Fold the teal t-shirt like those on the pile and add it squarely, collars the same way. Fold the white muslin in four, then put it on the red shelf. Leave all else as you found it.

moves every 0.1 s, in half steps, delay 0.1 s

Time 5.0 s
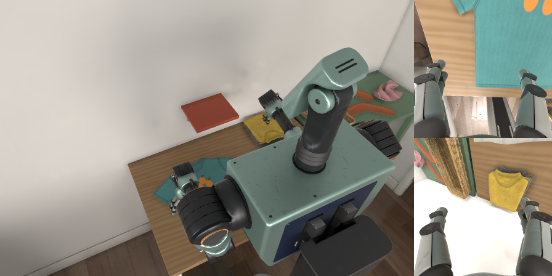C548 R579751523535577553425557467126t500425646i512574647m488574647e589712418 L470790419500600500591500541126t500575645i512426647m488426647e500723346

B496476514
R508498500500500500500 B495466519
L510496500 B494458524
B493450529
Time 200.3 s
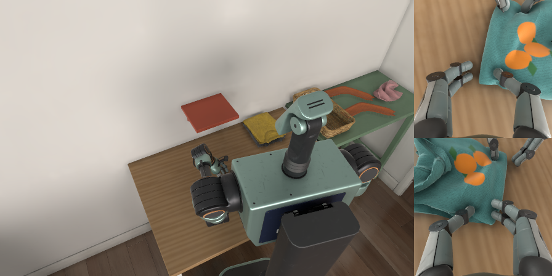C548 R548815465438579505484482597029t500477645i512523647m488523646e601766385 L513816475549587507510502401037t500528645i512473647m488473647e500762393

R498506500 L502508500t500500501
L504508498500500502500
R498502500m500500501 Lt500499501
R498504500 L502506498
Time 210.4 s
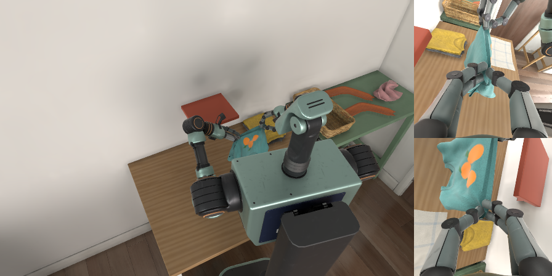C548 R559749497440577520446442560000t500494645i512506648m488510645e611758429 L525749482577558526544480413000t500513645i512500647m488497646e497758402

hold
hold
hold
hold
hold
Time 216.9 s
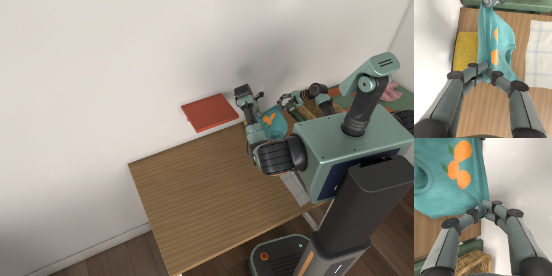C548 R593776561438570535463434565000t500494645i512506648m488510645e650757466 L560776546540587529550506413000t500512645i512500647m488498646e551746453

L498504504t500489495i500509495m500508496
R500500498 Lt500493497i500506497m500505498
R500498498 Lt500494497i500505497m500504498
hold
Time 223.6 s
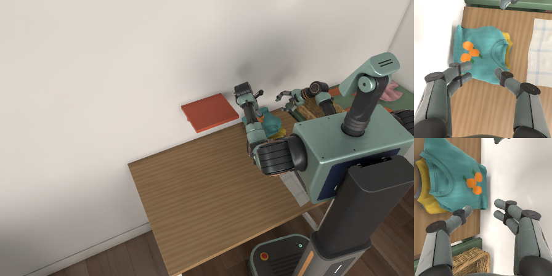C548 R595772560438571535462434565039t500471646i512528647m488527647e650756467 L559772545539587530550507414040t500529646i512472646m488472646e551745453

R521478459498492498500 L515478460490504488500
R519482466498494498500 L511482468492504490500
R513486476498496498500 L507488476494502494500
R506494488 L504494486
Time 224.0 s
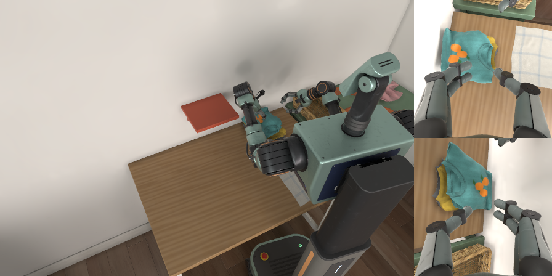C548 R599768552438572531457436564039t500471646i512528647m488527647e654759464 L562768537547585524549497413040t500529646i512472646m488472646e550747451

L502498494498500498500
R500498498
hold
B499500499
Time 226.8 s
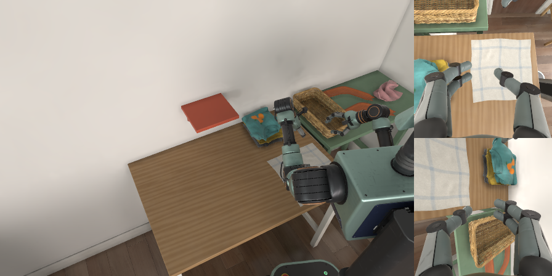C548 R647769512445574539467438572038t500472646i512527647m488527647e685759417 L605768505548586517533500406040t500529646i512472646m488472646e581749422

R505516476488500488500 L452518495522500517500
R507520474488502488500 L448522495524500517500
R507524474488502488500 L444526495524500519500
R507524476486500488500 L444526497522500519500
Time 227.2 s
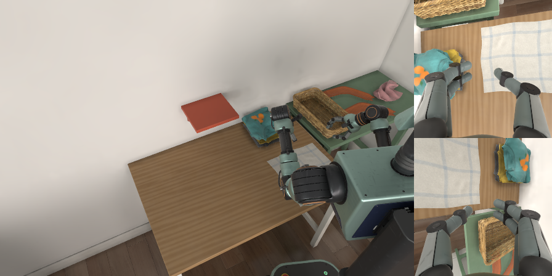C548 R649773507452582533463448577037t500472646i512527647m488527647e683759416 L594773504538587531532519407040t500529646i512472646m488472646e579754414

R505528476486500488500 L444528499524500519500
R505528480486500488500 L442530501524500519500
R503530480486500486500 L442532501524500519500
R502530482488500486500 L442532503524500519500
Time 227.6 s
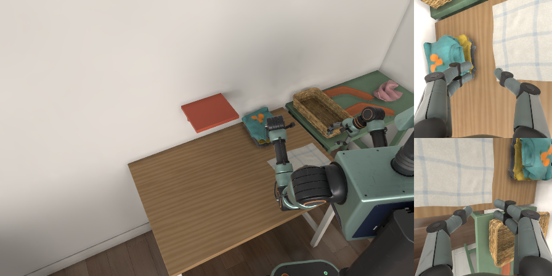C548 R650779502460588524459459581037t500472646i512527647m488527647e680760415 L581780505526585546528539412040t500529646i512472646m488472646e574759406

R502534484486500488500 L440536504523500521500
R502534486486502488500 L442538507524500519500
R500532488488502488500 L446536507522500517500
R500530490490500490500 L450532507520500514500
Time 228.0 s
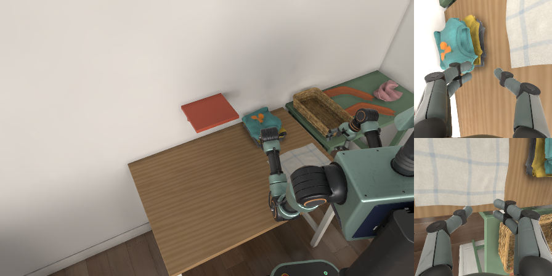C548 R650787499469594515456471585037t500472646i512527647m488527647e676759415 L569788507515579560521556420040t500529646i512472646m488472646e568763396

R500524492492500492500 L462524505516498512500
R500516494494500494500 L474518503512498508500
L486508502
R502500498 L496502498502500502500
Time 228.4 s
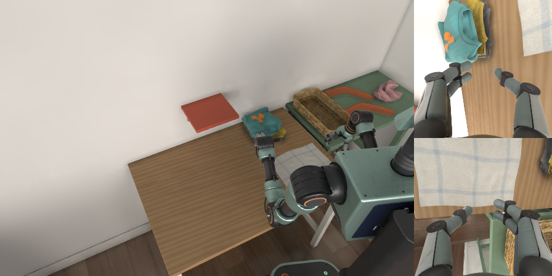C548 R650792498474596510455479586037t500472646i512527647m488527647e673758416 L561793508508573567517566426040t500529646i512472646m488472646e563765391

hold
hold
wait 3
L502496498
hold
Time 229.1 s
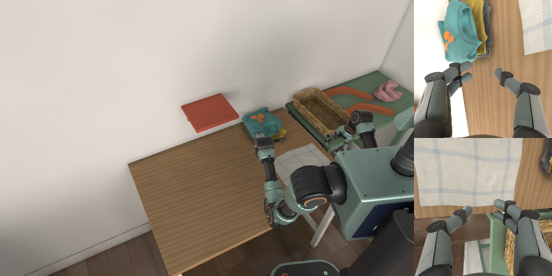C548 R650792498474596510455479586037t500472646i512527647m488527647e673758416 L561793508508573568516566427040t500529646i512472646m488472646e563765390

hold
hold
L500492508498500500500t500491500i500508500m500508500
L498484516496500500500t500488500i500511500m500511500
L495482524494500498500t500488500i500511500m500511500
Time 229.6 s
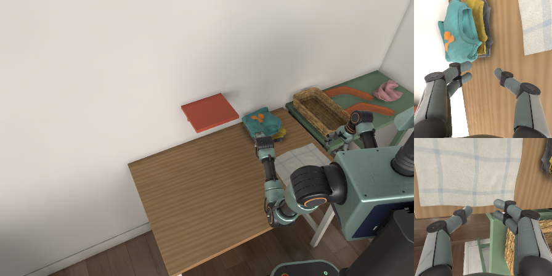C548 R650792498474596510455478586037t500472646i512527647m488527647e673758416 L561792509508574567516565426038t500528646i512473646m488473646e563764392

L495482526494500498500t500497499i500502500m500502500
L495478530494498498500t500493498i500505499m500505499
R500498498 L497480530492498498500t500499500i500501500m500501500
L497484530490500498500t500494498i500505499m500505499
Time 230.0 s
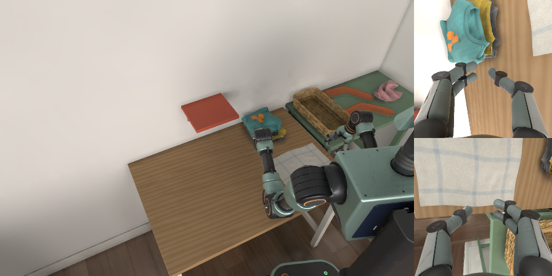C548 R650792498474596510455479586037t500472646i512527647m488527647e673758416 L560789515509576564518562424019t500517645i512482646m488482646e562762400

L497490528490500498500t500491497i500507498m500507498
L497494528490498498500t500499500i500500501m500501500
L499500526490498498500t500497499i500503499m500503499
L499508524490498498500t500506503i500498502m500498502
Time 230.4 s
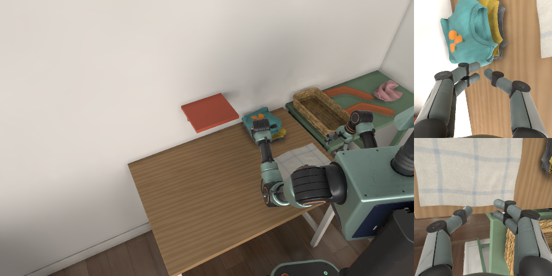C548 R650792498474596510455479586037t500472646i512527647m488527647e673758416 L559787521510581558519556419005t500510643i512487645m488488645e561757410

L501514524490498498500i500499501
L503522520490500498500
L506526518492500498500
L506532516492498498500t500501500
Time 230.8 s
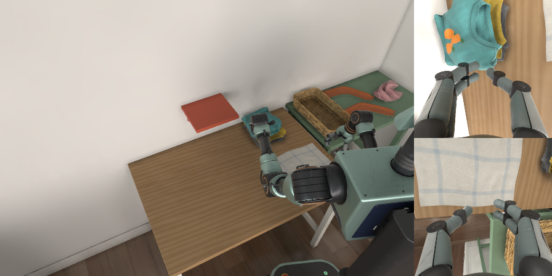C548 R650792498474596510455479586037t500472646i512527647m488527647e673758416 L559790527511585552521549415012t500515645i512486647m488486647e561752418

L508536514492498498500
L508538512492500498500
L508538510494500498500
L508532508496498498500
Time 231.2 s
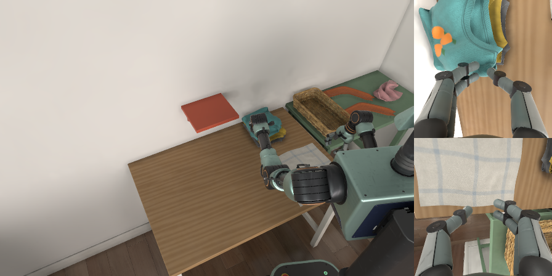C548 R650792498474596510455478586037t500472646i512527647m488527647e673758416 L561799530512588546523543413013t500516646i512486647m488485647e562747424

L508528506496498498500
L504516502498500500500
hold
hold
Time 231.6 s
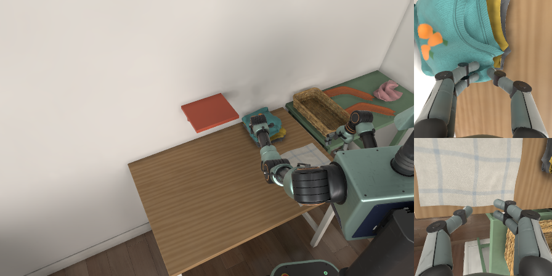C548 R650792498474596510455478586037t500472646i512527647m488527647e673758416 L562805532513589544524540412013t500515645i512486647m488485647e563744427

hold
hold
L500484496t500505500i500496499m500496499
L500468492502500500500t500515500i500486499m500486499
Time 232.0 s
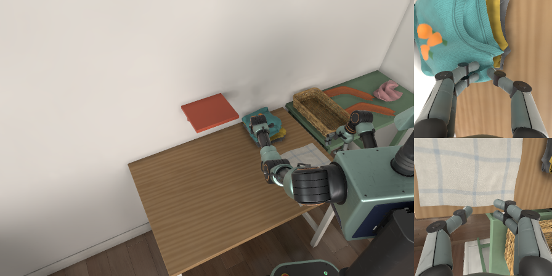C548 R650792498474596510455479586037t500472646i512527647m488527647e673758416 L562805532513589544523540411013t500515645i512485647m488485647e563744427

L500456486504500500500i500486500m500487500
L501452478504500500500t500509500i500491500m500491500
L503454470506500502500t500502500
L505460460506502502500t500499500
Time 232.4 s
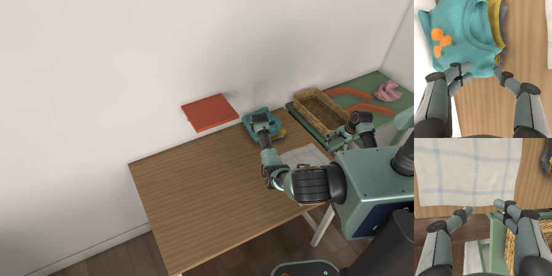C548 R650792498474596510455479586037t500472646i512527647m488527647e673758416 L562796529513588546523543413039t500529645i512473646m488473646e563748423

L507468448506502500500
L508476440506500500500
L510486434504500500500
L510492436504502500500
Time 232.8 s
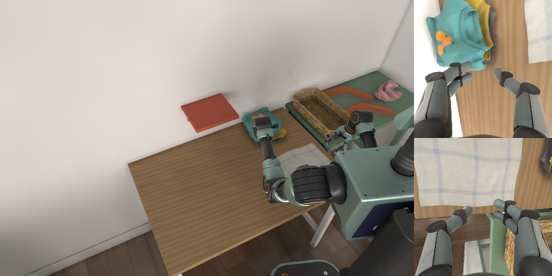C548 R650792498474596510455479586037t500472646i512527647m488527647e673758416 L563790517512586550522547415038t500528645i512473646m488473646e564756412

L509500442
L507504450502500500500
L505502472
hold
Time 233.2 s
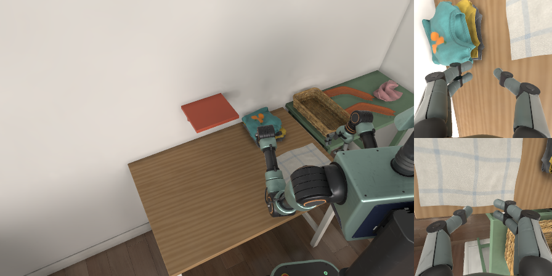C548 R650792498474596510455479586037t500472646i512527647m488527647e673758416 L565790506512585552522549415038t500528645i512473646m488473646e565762400

L500498498
hold
L502498496
R500500496 L508500488
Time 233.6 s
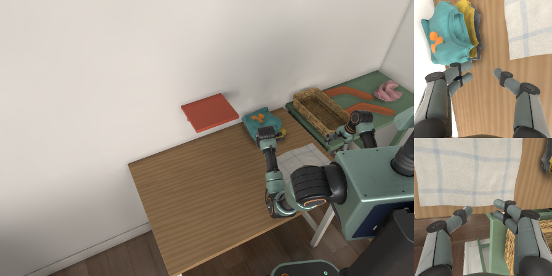C548 R650792498474596510455479586037t500472646i512527647m488527647e673758416 L565790506512585552522549415038t500528645i512473646m488473646e565762399

R502502496 L515502478498500498500
R502504494498500498500 L523504467496500498500
R504506494 L529506457494500496500
R502508494498500498500 L535512447492500496500
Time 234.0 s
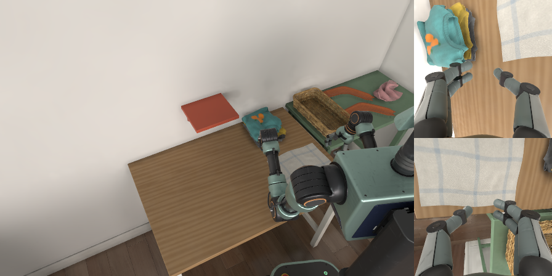C548 R651793497475596509454480587037t500472646i512527647m488527647e673758415 L568791501513586550523547414038t500528645i512473646m488473646e567763396

R504512492498500498500 L539514443492500496500
R502514492496500496500 L541516441490500494500
R504514492 L539518441490500494500
R502516494498500496500 L537520443490500492500
